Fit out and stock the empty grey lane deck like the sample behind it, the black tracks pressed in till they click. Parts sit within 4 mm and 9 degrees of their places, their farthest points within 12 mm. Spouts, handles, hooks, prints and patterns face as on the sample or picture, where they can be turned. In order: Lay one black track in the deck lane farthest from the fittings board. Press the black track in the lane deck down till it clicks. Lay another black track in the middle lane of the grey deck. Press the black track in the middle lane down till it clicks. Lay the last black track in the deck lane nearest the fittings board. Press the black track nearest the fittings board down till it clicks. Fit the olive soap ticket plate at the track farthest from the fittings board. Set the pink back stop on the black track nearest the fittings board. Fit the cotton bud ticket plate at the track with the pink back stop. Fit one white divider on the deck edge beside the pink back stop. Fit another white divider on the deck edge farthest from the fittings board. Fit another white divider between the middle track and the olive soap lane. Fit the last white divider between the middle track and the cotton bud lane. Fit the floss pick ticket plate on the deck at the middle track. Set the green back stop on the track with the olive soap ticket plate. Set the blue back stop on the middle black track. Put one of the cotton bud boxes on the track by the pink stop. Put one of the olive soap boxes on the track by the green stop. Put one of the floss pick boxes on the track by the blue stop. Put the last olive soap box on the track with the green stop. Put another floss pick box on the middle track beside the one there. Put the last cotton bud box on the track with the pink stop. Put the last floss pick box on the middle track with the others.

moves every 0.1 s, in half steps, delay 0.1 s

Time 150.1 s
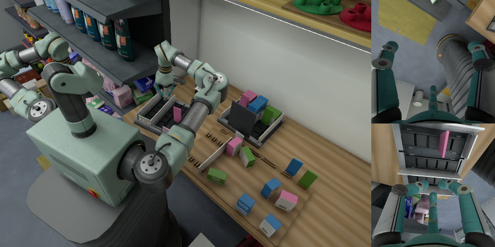C549 R475689463494600503422497438024t500481646i518510647m482510647e526633408 L371681459500600500598500522142t500582647i571459647m429459647e307642439

R568512421504406495500
R566516420504406495500
R566518420502408497500
R566518420502408497500
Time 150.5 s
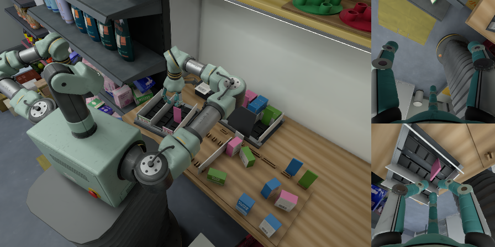C549 R486690450495600502464500407024t500481646i518510647m482510647e538631398 L371681459500600500598500522142t500582647i571459647m429459647e307643438

R566518420502406497500
R566518420502406497500
R565518421502406497500
R567518423502406497500
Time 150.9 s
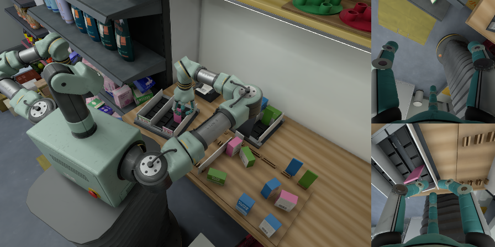C549 R497693437496600502517502401024t500481646i518510647m482510647e549630386 L371681459500600500598500522142t500582647i571459647m429459647e307643438

R567518423502406497500
R566518420502406497500
R566518420501406496500
R566518420500406497500
